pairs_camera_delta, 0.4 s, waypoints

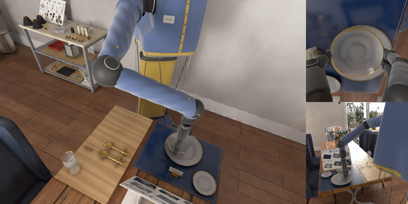R 163 259 1065, -10 70 71, 39 -63 67, 132, tips 0 -78 177, 15 77 178, -15 76 178. Camera 1758, 10 -70 -70

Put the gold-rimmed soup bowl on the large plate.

position x=+44 y=+9 z=+17 rotation rx=-0.2 ry=+0.1 rz=-0.3 grip=-15 thumb thumb_x=+0 thumb_y=+9 thumb_z=+2 index index_x=+0 index_y=-6 index_z=+2 middle middle_x=+0 middle_y=-6 middle_z=+2
